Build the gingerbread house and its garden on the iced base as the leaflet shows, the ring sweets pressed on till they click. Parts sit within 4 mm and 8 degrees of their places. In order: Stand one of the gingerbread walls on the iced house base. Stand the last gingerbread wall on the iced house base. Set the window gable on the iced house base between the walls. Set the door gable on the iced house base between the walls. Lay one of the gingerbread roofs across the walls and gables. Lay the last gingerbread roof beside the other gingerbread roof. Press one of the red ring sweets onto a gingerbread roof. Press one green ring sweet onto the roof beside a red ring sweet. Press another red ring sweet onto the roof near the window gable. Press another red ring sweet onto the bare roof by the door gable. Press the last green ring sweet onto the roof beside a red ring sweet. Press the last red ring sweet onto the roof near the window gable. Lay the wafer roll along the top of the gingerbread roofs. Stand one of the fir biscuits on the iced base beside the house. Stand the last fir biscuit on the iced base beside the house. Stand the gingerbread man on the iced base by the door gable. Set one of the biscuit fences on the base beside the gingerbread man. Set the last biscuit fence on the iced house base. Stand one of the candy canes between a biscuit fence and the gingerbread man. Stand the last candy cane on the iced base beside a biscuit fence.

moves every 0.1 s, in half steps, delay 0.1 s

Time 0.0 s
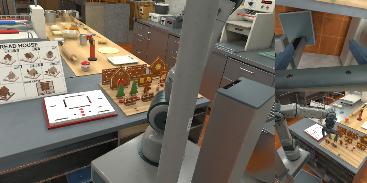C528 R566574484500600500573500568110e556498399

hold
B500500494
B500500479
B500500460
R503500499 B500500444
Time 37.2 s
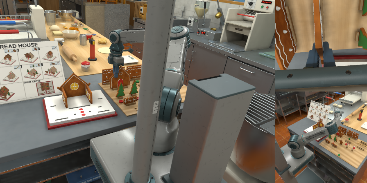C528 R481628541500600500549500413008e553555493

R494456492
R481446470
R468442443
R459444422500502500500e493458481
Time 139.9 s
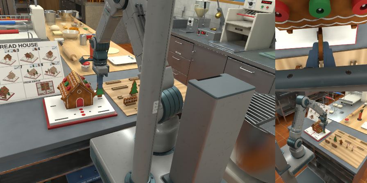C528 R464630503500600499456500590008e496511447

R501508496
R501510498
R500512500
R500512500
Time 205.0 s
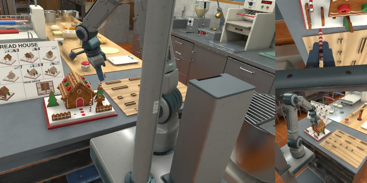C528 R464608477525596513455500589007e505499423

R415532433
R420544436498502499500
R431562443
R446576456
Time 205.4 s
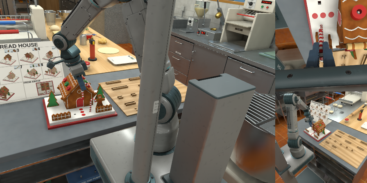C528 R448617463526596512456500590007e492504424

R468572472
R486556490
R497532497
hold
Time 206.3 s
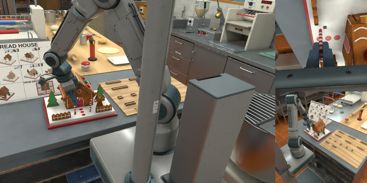C528 R443629460525596512456500590007e483509426

R495504511
R495504511501502502500
R497504510
R500506506
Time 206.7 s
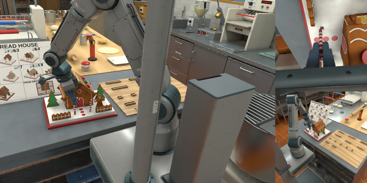C528 R442630462524596512457499590007e482510427

R499510504
R500512500
R500510500
R500510500
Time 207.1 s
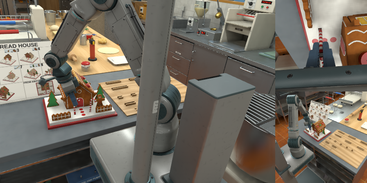C528 R442632462524596512457499590007e481511428

R500512500
R500512500
R500510500
R500506500
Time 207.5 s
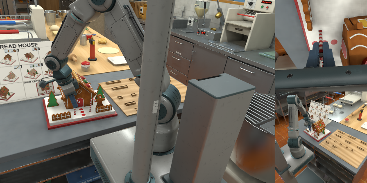C528 R442634463524596512457499590007e479512428

hold
hold
R500500500500500500513
hold
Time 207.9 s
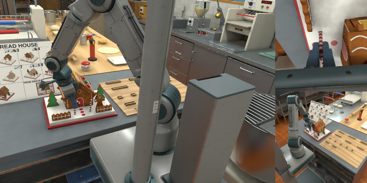C528 R442635462524596512457499590007e479512428

hold
hold
R500492500
R500470500
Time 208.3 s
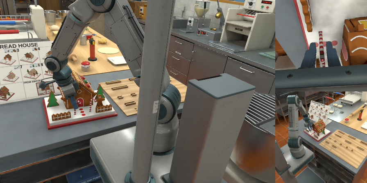C528 R442634462524596512457499590020e479512428

R506446500
R523426498497500503500
R545422502496500507500
R570432511495500511500
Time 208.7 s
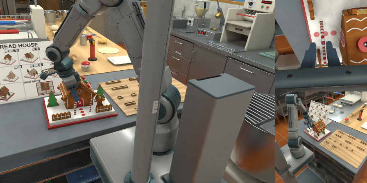C528 R446621463522597511457499590020e491504425

R587446524492500512540
R590460542492500514500
R586470555492500514500
R581476566492500512500
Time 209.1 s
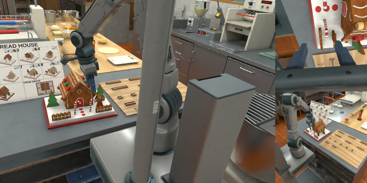C528 R465612470511599506457500590060e510498422

R578476572494500513500
R576474571494502513500
R570472563495500511500
R554480546496500507500
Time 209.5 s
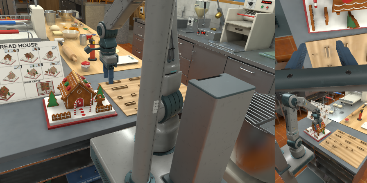C528 R481606484502600501457500590060e518497422

R536488529
R517496513
R505498504500500500500
hold
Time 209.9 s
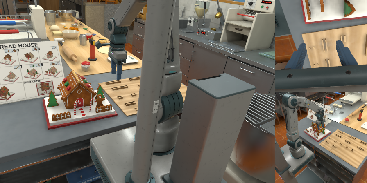C528 R485605488500600500457500590060e519497423

hold
hold
hold
hold
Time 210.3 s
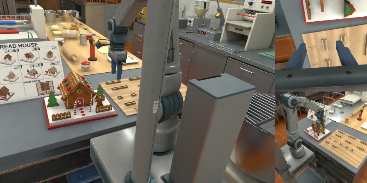C528 R485604488500600500457500590060e519497423

hold
hold
hold
hold
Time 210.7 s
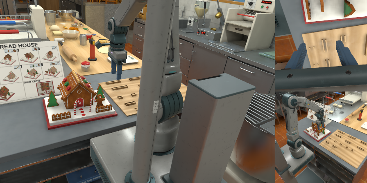C528 R485605488500600500457500590060e519497423

done
